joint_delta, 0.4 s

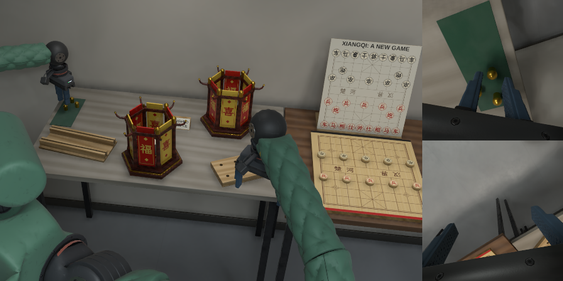R joints 150 79 -121 127 -65 106 -131, 498 -433 300, 0 -1 -100, 0 100 -1, 110. L joints 113 66 -119 94 99 -81 18, 777 541 54, 0 -1 -100, 13 99 -1, 30. Torso joints 462. Base. Camera -433 -790 1256, 68 37 -63, 51 -86 4

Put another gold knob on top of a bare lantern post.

L499498501499500500501500 B500500500
